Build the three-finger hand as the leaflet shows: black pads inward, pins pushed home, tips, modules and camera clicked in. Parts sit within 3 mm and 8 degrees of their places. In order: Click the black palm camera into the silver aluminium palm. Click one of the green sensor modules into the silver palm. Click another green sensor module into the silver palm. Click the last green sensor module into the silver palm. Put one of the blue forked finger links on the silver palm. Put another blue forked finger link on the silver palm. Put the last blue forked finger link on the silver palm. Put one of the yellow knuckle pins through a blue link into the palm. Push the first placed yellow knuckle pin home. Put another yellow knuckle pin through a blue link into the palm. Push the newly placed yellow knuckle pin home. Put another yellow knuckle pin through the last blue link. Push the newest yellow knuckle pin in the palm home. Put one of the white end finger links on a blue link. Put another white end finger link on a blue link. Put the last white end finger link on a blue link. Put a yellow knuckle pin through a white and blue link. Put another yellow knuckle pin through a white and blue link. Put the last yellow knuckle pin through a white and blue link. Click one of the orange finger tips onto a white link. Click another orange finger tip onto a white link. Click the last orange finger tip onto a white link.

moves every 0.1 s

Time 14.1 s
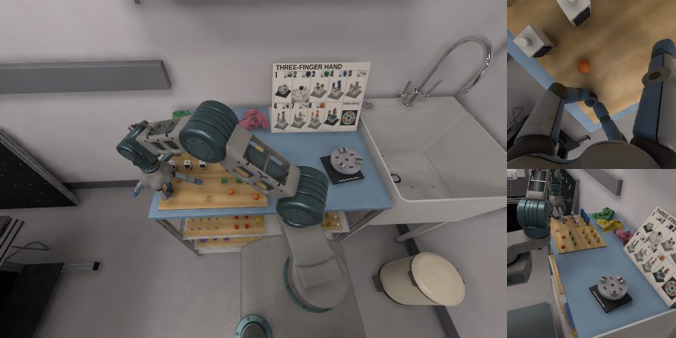C557 R418675339500600500521500402018t500481656i620500642m500518657r380500642e479576320 E498557

Rt500515493i493500505m500477487r507500505
Rt500516492i493500505m500474485r507500505
R501495500t500517491i493500505m500472483r507500505
R502487500i493500505m500473483r507500505
R511481503500501500500i493500505m500473484r507500505
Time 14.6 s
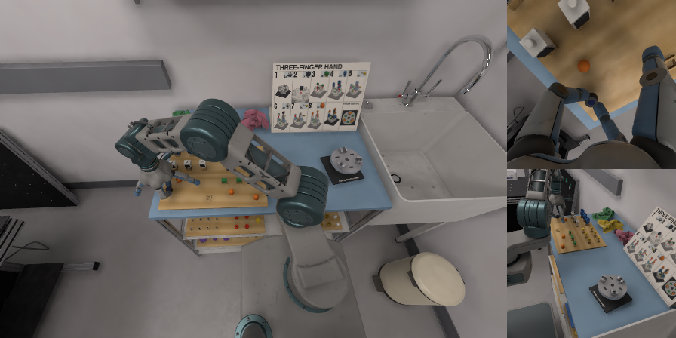C557 R419672339500600500521500402017t500482656i610500649m500518657r390500649e480575320 E498557

R525480506i493500504m500474484r507500504
R540481510500504500500t500516491i493500504r507500504
R550484513500507500500i493500504r507500504
R556486514500510499500i493500503r507500504
R559489515499513499500
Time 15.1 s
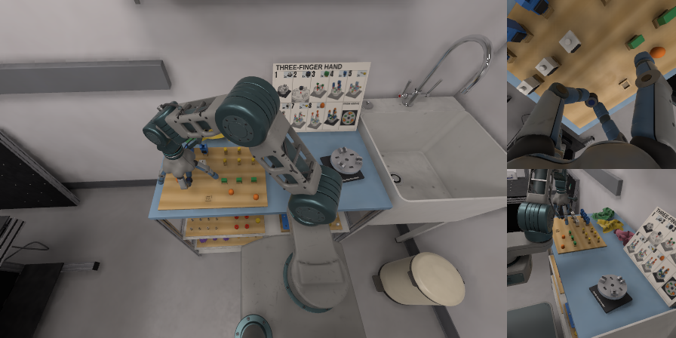C557 R442663345500600500509500400017t500482656i600500655m500518657r400500655e498564320 E498557

R560490514498516499500t500517491i496500502m500473483
R560491514498516498500
R560492514498516498500
R560493514498516498500
R560493514498516498500
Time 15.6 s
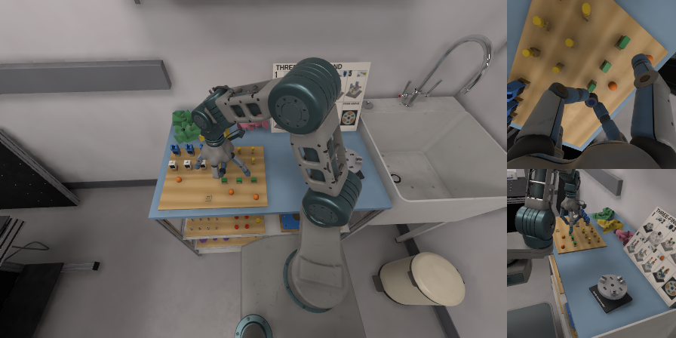C557 R474659353501600497480497402017t500482656i597500656m500518657r402500656e521555321 E498557

R560493514498516498500
R560494513498516498500
R561495513499516498500
R560495512500517498500
R560495512500518498500
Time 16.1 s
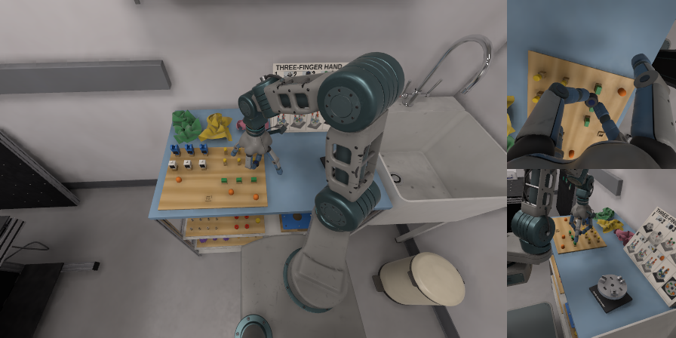C557 R505656360502600495451497413017t500482656i597500656m500518657r402500656e541551317 E498557

R560495511500518498500
R561496510501518499500
R561496510502519499500
R561496510502519499500
R560496509502519500500
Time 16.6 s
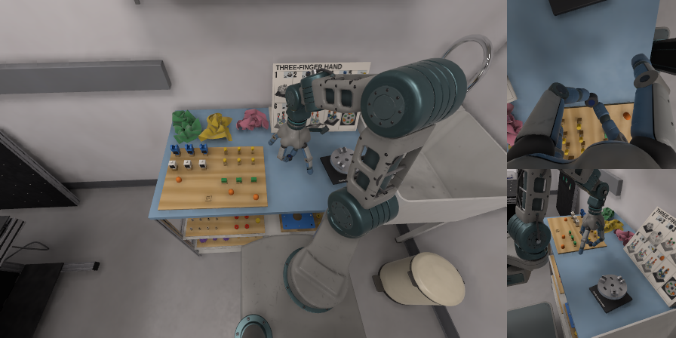C557 R537654365502600497425499434017t500482656i597500656m500518657r402500656e557549311 E498557

R561497509502520500500
R562497507502520500500
R561498507502520500500e524502494
R561499506502519500500e524503496
R562500505501518500500
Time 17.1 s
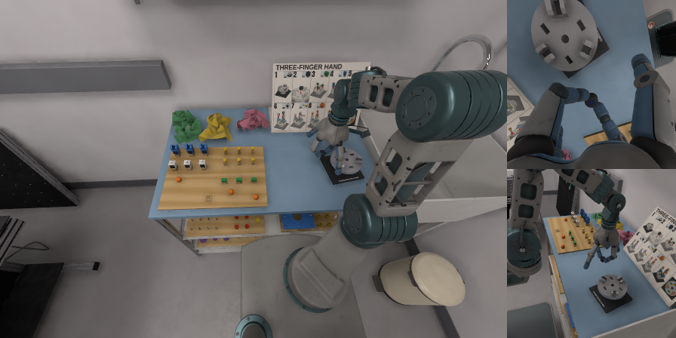C557 R570653369500600500406500465017t500482656i597500656m500518657r402500656e570550308 E498557

R559501504501514500500
R555503503501510499500
R547506502500507499500
R536509501
R522513500
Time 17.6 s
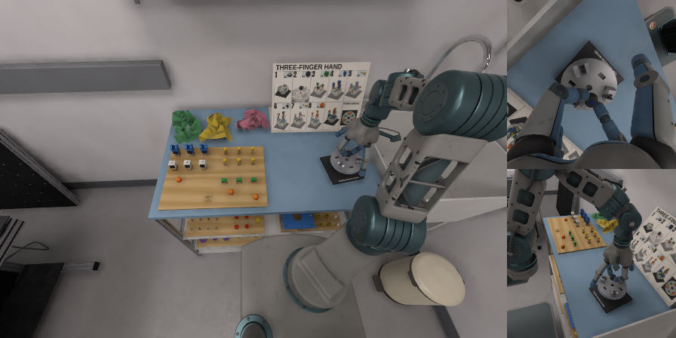C557 R594656370500600500402500478017t500482656i597500656m500518657r402500656e580552310 E498557

R509515500
R502512500
R500506500
hold
hold
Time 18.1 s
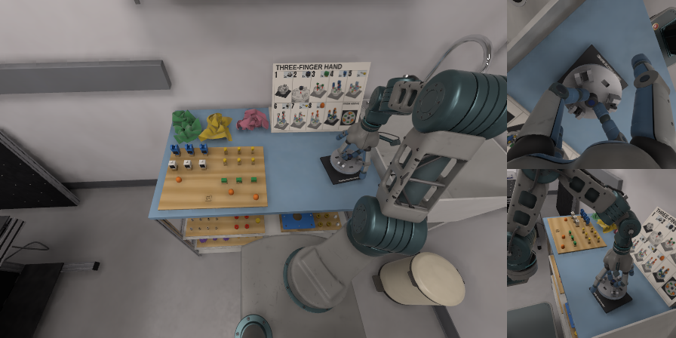C557 R596660370500600500402500478017t500482656i597500656m500518657r402500656e581553313 E498557

hold
R499500500500501500500
R499500501501501501500
R499501501
R500502500500500501500
R499503500500500501500
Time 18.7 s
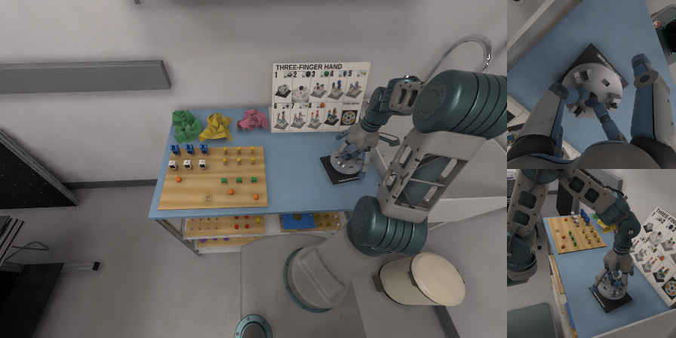C557 R595660370499600501402499479017t500482656i597500656m500518657r402500656e581554313 E498557

R500504501
R500505500
R500505500
R500506500
R500506500
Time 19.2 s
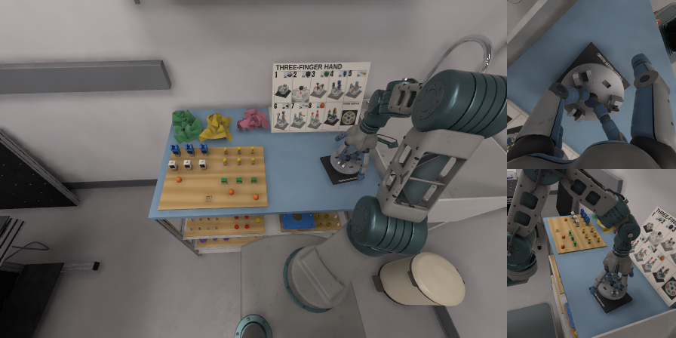C557 R595663370499600501402499479017t500482656i597500656m500518657r402500656e582554314 E498557

R500505500
R500504500
Rm500472482
hold
Rm500471482
hold
R500503500t500509496m500485492
R499501500t500501500m500501500
R499500501500501500500t500498500m500502500
R499500501
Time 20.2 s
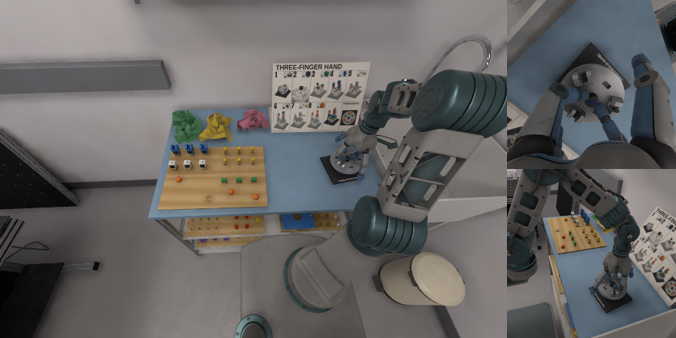C557 R595663370499600501402499479020t500481656i597500656m500520657r402500656e582554314 E498557

hold
hold
R500494500
R500484500
R496478500
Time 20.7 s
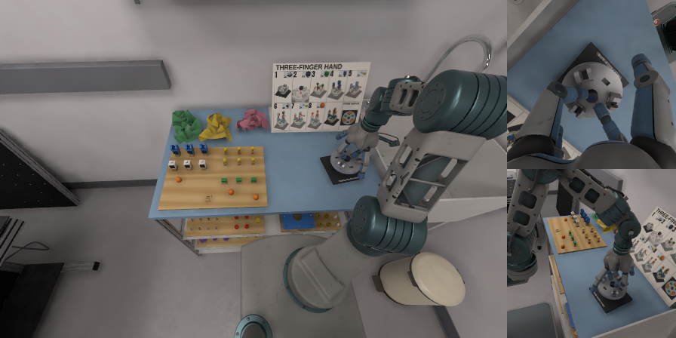C557 R595659370499600501402499480022t500479656i597500656m500520657r402500656e582553312 E498557

R489480500i511500494m500501500r489500494
R476486501500500499500t500499501i517500490m500502501r482500489
R460492501501500498500t500498501i521500487r482500488
R446497500501500496500i516500489m500502501r484500488
R439501498500499492500i512500491r489500491
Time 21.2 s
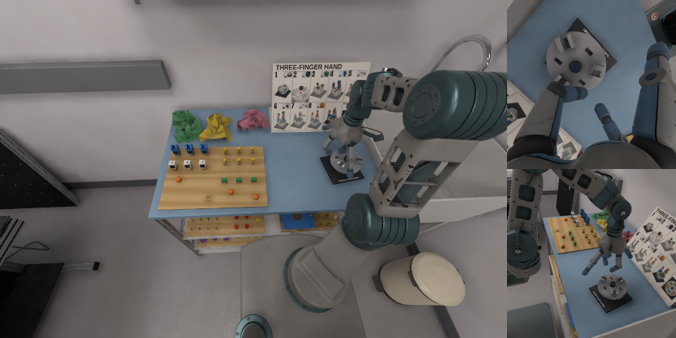C557 R576654370503600503402504480025t500478657i618500643m500522657r382500643e573550308 E498557

R436504497500497488500i507500494
R435505495500496487500m500501500
R436505492501497489500r498500498
R438506490502500494500
R439507488504503500500i501500499
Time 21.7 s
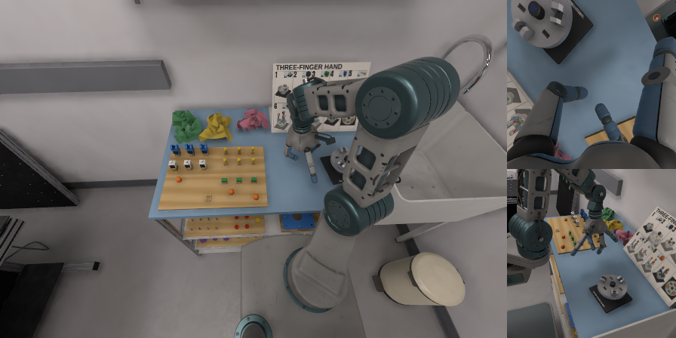C557 R544657367520598506405521478026t500478657i623500639m500523657r377500638e555549311 E498557

R440508486505506506500
R441509484506508511500
R442510482507510514500
R445511480506509514500e494500496
R449511480505507511500e490502499
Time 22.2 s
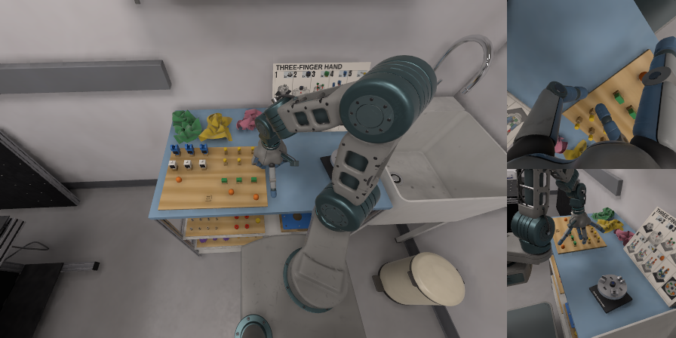C557 R513662358503599515400504494026t500478657i624500638m500523657r376500638e548549310 E498557

R458511482503504507500e485503502
R467511485501502503500e483503504
R478510490
R490510495500500501500
R497509499
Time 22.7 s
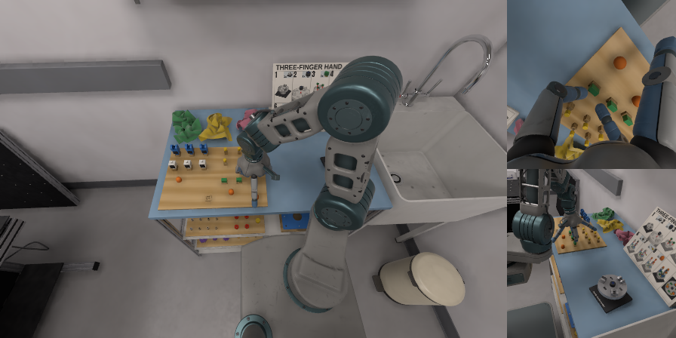C557 R500667352500598517400501497026t500478657i624500638m500523657r376500638e539550311 E498557

hold
R500501500
hold
hold
R501507500500499500500t500498500m500502500
R502514501500498501500
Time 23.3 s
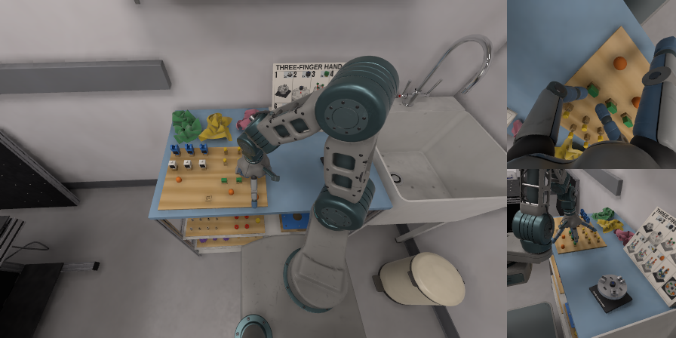C557 R500669352500598517400500497027t500477657i624500638m500523657r376500638e538551312 E498557

R501516502500498501500
R501513501
R500507500
hold
hold
Rt500504501m500495500
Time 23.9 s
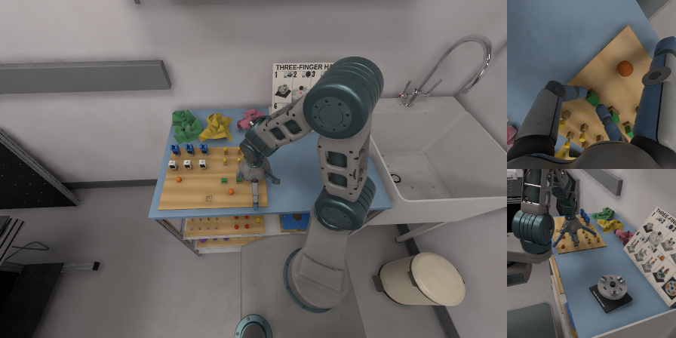C557 R500675353498598517400499495030t500476657i624500638m500525657r376500638e535552315 E498557

hold
Rt500504500m500495500
Rm500499499
Rt500508496i499500501m500489495r502500502
Rt500515492i496500504m500478488r504500504
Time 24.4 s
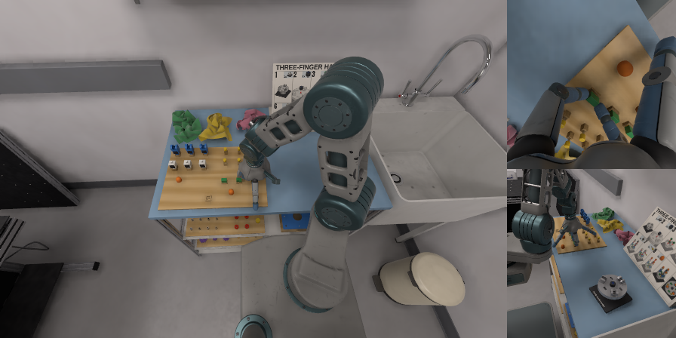C557 R500675353498598517400499495020t500481657i624500638m500520657r376500638e535552315 E498557

Rt500522488i493500506m500468480r507500506
Rt500523486i493500506m500465476r507500505
Rt500523486i493500506r507500505
Ri493500505r507500505
R500498500t500522487i493500505r507500505
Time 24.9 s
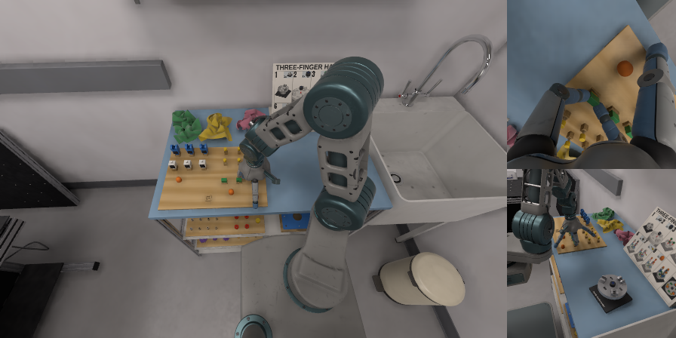C557 R500675353498598517400499495015t500483656i615500646m500517656r386500646e535552315 E498557

R501491500i494500504r507500505
R503482501i493500504r507500505
R515476503i494500504r507500504
R529475507498500499500i494500504r507500504
R544478511497500499500t500521487i494500503r506500503
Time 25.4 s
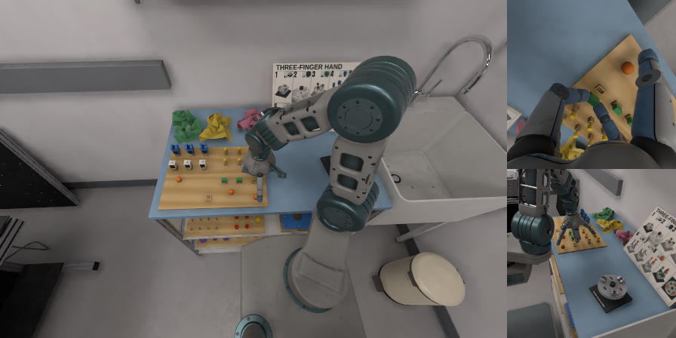C557 R507665354499599517400500495015t500483656i606500652m500517656r396500653e545549310 E498557

R553482513496499499500i498500501r506500503
R558486514496499499500
R559488514496499500500i498500501r504500502
R559490514498499501500
R560491514499498501500
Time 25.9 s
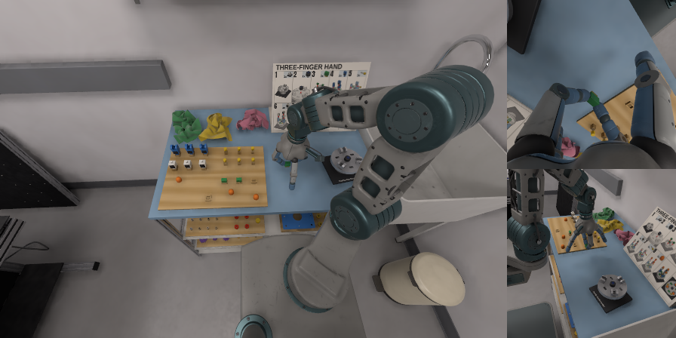C557 R536658361498599511400499493015t500483656i602500654m500517656r402500656e562548303 E498557

R560492514501496501500
R559492514502495501500
R560493513503494501500
R559494513504494500500t500522487i498500501m500465475
R556496513504494499500
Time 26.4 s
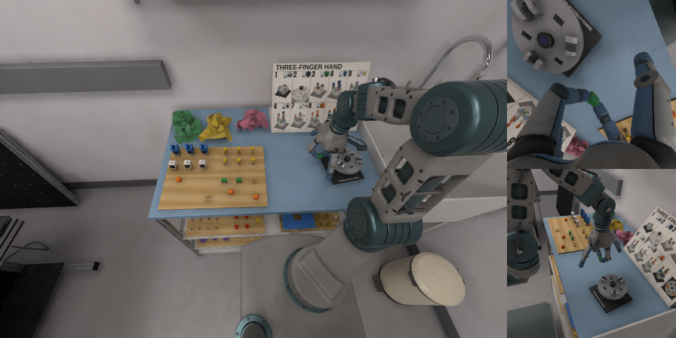C557 R567654368495599513401497483015t500483656i600500655m500517656r403500656e573549300 E498557

R551499512504495498500
R541504510
R530509507
R515514505501500499500
R505515503
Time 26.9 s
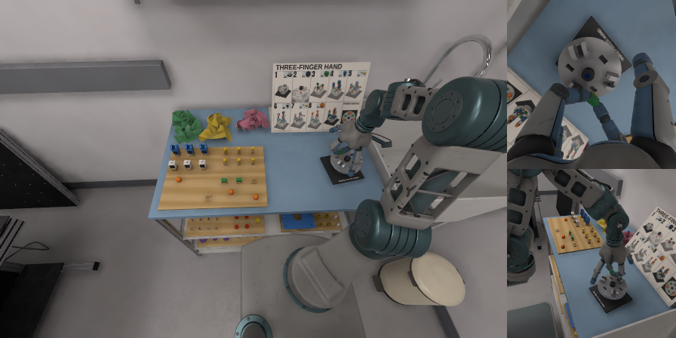C557 R586657373495599517402499478015t500483656i599500656m500517656r403500656e580551304 E498557

R500510501
hold
hold
hold
hold
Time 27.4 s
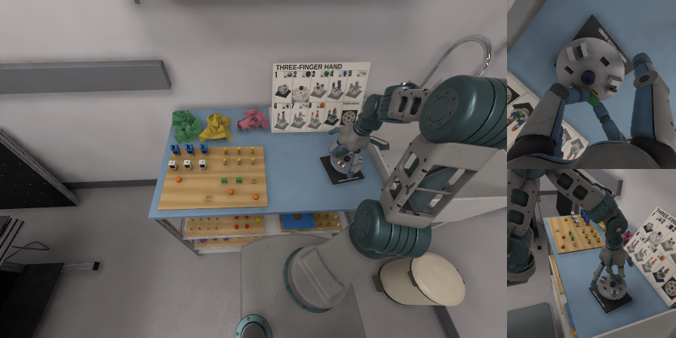C557 R586660373496598517402500478015t500483656i599500656m500517656r403500656e580551306 E498557

R499500501498500500500
R499500501496499499500
R499501501495499499500
R499503501
R500505500
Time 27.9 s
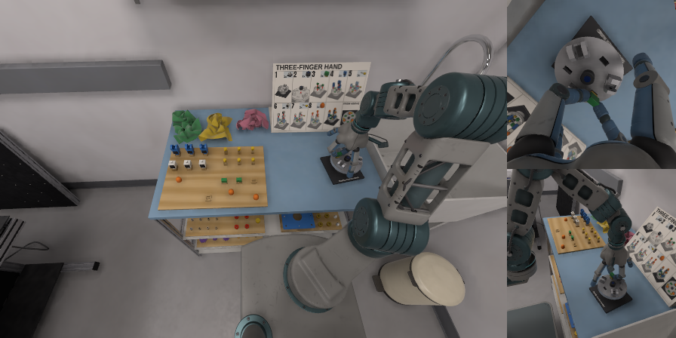C557 R586661373497599512403499477015t500483656i599500656m500517656r403500656e579552309 E498557

R500505500
R500505500
R500506500
R500507500
R500507499
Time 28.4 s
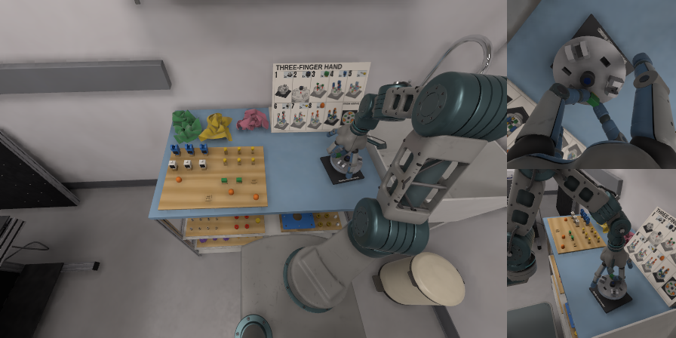C557 R586662374497599512403500477015t500483655i599500656m500517656r403500656e580553310 E498557

R500508499
R500508499m500464474
R500507500
hold
Rm500464473
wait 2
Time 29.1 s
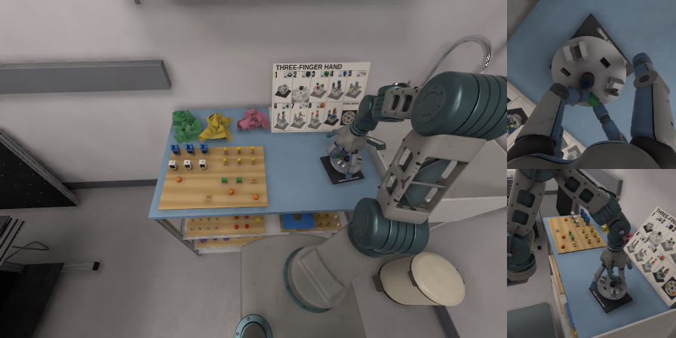C557 R586663374497599512403500477015t500483656i599500656m500517656r403500656e580553311 E498557

R500503500t500512494m500480488
R499500500500500500500t500500501m500500501
Rt500499500m500501500
hold
hold
R500499500
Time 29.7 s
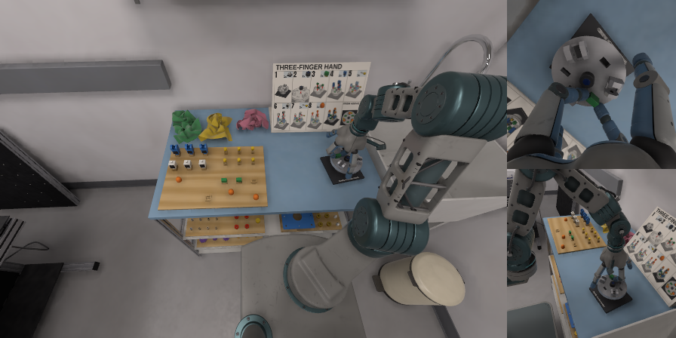C557 R586663374497599512403500477020t500481656i599500656m500519656r403500656e579553310 E498557

R500489500
R499480499t500502499
R491477498m500498499
R481481498t500499500i510500494m500501500r489500494e494496487
R464489498499501499500t500497501i515500491m500502501r483500490
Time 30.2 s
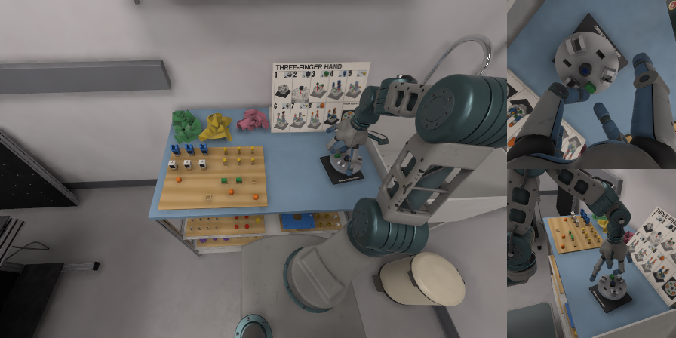C557 R582655373497599512403500477017t500482655i600500655m500518656r401500655e578551305 E498557

R451495497t500496502i515500491m500503502r479500487
R440499496498501498500i514500490r484500489
R436501495498501498500i511500491m500502501r489500491
R435503493498500497500r493500494
R436504492499500497500i506500495
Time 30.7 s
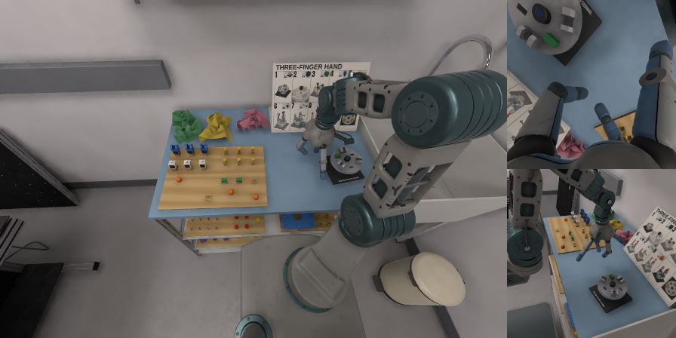C557 R552654370501599510402503480024t500478657i620500641m500522658r379500641e566549306 E498557

R436504491500501498500
R437504489501503499500
R437505487501505501500r499500499
R438506485502506502500i501500499
R439507483503506502500
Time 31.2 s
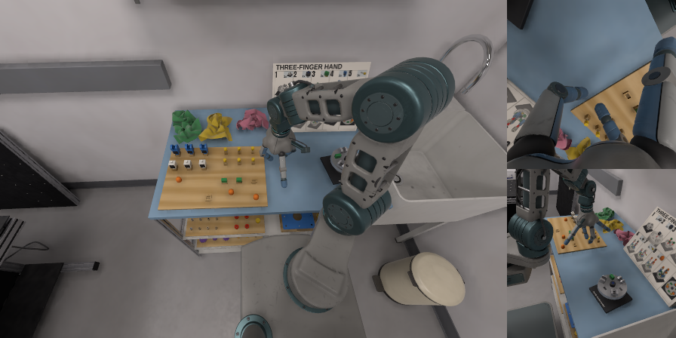C557 R519656364503599512401505486025t500478657i623500639m500522658r376500638e551549310 E498557

R440508481504506503500
R442511479503506503500
R447513479502505503500
R455515481502503502500
R466515485501501502500e475507505
